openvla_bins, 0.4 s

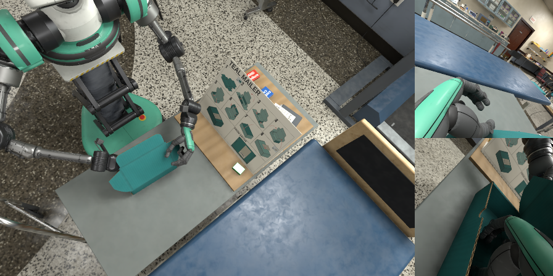R -289 132 1128, 2 54 84, 88 -41 24, 49, tips 15 15 124, 24 80 125, 6 79 126, -10 40 66, -21 39 59. L -141 80 1033, -74 68 1, -66 -72 20, 24, tips 16 -28 124, 23 -68 125, 6 -67 125, -10 -40 66, -21 -39 60. Base. Camera 1141, 12 -37 -92

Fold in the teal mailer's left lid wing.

128 128 128 128 128 128 87 128 128 128 128 127 129 128 128 128 128 128 128 128 128 128 129 133 126 128 128 128 35 128 125 128 128 133 128 128 133 128 128 128 128 128 128 128 128 128 128
